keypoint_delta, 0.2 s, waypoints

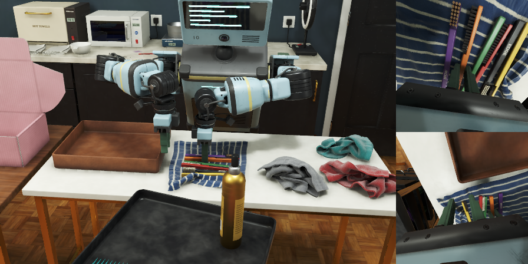R -100 573 1104, 1 100 -1, 9 1 100, 31. L 29 654 1182, 1 100 -1, -7 0 -100, 11. Base. Camera 1477, 0 43 90, 100 -1 0

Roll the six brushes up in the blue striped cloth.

R500500500500501500500501500 L500505500500499505500499496
